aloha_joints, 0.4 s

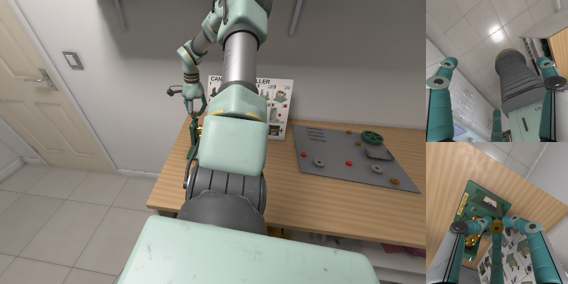R joints 2 126 -52 87 -58 64 -145, 230 -693 177, 0 0 -100, -1 -100 0, 21, tips 0 -18 146, 16 9 146, -17 9 146. L joints 129 10 -94 75 -99 129 -68, 452 11 433, 0 0 -100, 0 -100 0, 142, tips 0 82 147, 71 -41 147, -71 -41 147. Torso joints 399. Base. Head -80 42. Camera 39 -86 581, 13 -73 -67, -98 -18 0
[2.254, 0.179, -1.637, 1.310, -1.734, 2.245, -1.194, 1.00, 0.000, 0.082, 0.147, 0.071, -0.041, 0.147, -0.071, -0.041, 0.147, 0.043, 2.195, -0.910, 1.515, -1.006, 1.109, -2.537, 0.15, 0.000, -0.018, 0.146, 0.016, 0.009, 0.146, -0.017, 0.009, 0.146, 0.399, 0.000, 0.000, 0.000, -1.394, 0.734]

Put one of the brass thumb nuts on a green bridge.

[2.254, 0.179, -1.637, 1.309, -1.734, 2.245, -1.194, 1.00, 0.000, 0.082, 0.147, 0.071, -0.041, 0.147, -0.071, -0.041, 0.147, 0.037, 2.176, -0.910, 1.509, -1.008, 1.104, -2.535, 0.04, 0.000, -0.014, 0.145, 0.014, 0.008, 0.145, -0.012, 0.005, 0.143, 0.399, 0.000, 0.000, 0.000, -1.392, 0.734]
